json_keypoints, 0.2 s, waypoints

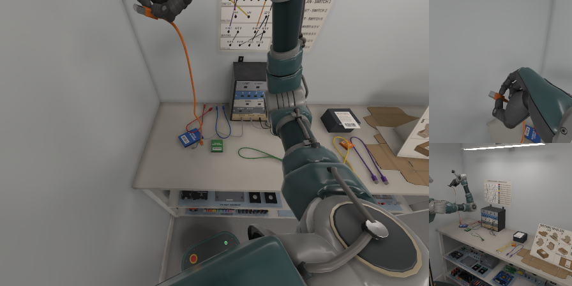R 446 -50 551, -18 72 -67, 92 37 15, 3, tips 18 34 107, 19 58 109, 6 45 63, -10 43 56, -22 42 50. Base. Camera 121 -31 633, 53 -21 -82, -37 -93 0
{"arm": {"points": [468.3, -135.9, 631.1, 435.9, -53.7, 549.1, 456.7, -45.3, 552.4], "thumb": [18.5, 33.9, 106.9], "index": [18.8, 57.6, 108.5], "middle": [6.1, 45.3, 62.9], "ring": [-10.0, 43.3, 55.9], "little": [-21.9, 41.7, 50.5]}, "base": [0.0, 0.0, 0.000]}

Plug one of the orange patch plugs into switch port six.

{"arm": {"points": [476.1, -125.9, 662.5, 445.5, -42.9, 580.8, 463.9, -35.6, 583.8], "thumb": [20.4, 53.7, 94.6], "index": [22.1, 39.6, 96.3], "middle": [6.1, 44.5, 62.7], "ring": [-9.8, 43.6, 55.5], "little": [-21.5, 41.7, 50.4]}}
